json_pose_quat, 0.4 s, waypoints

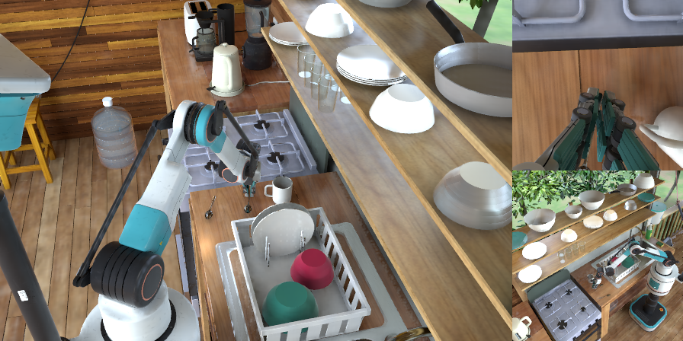R 683 -423 46, 30 -9 -95, -28 -96 0, 7. Camera -783 -115 1334, 76 -17 -62, -22 -98 0
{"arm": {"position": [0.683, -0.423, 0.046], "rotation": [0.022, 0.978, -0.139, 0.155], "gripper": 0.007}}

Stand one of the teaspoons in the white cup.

{"arm": {"position": [0.676, -0.443, 0.114], "rotation": [0.160, 0.920, -0.261, 0.246], "gripper": 0.000}}
